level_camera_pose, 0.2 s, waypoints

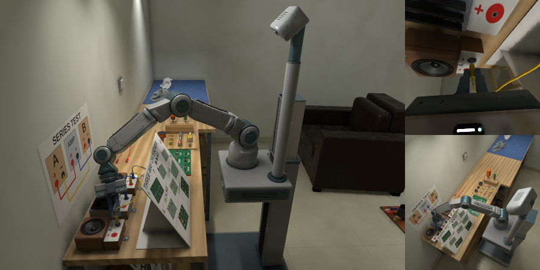R -314 693 798, 25 79 -57, 92 -2 39, 11. Base. Camera 779, 0 42 91, 100 -1 0
R422673450525579443592498539011 B500500500

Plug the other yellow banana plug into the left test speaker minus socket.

R421675450525579443592498539000
